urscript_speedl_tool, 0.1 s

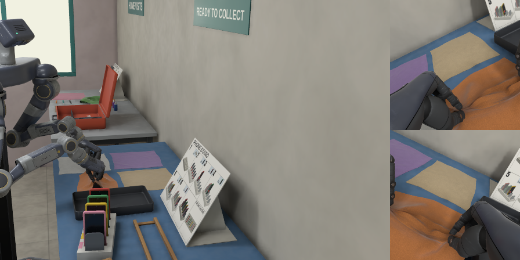R -411 763 1779, -8 96 26, 95 -1 31, 0, tips 14 40 123, 17 53 124, 7 45 62, -11 44 55, -22 42 50. L -452 762 1928, 8 96 -26, -95 0 -30, 1, tips 15 -29 124, 18 -44 123, 6 -45 63, -10 -43 55, -22 -42 51. Base. Camera 820, 1 28 96, 100 -4 0

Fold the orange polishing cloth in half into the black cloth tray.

speedl(in_tool([0.026, -0.003, -0.076, 0.00, 0.00, 0.00]), a=5) # right
rq_move(255) # right
set_thumb([0.000, 0.000, 0.000]) # right
set_index([0.000, 0.000, 0.000]) # right
set_middle([0.000, 0.000, 0.000]) # right
set_ring([0.000, 0.000, 0.000]) # right
set_little([0.000, 0.000, 0.000]) # right
speedl(in_tool([0.017, 0.000, -0.067, 0.00, 0.00, 0.00]), a=5) # left
rq_move(255) # left
set_thumb([0.000, 0.000, 0.000]) # left
set_index([0.000, 0.000, 0.000]) # left
set_middle([0.000, 0.000, 0.000]) # left
set_ring([0.000, 0.000, 0.000]) # left
set_little([0.000, 0.000, 0.000]) # left
set_base([0.000, 0.000, 0.00])
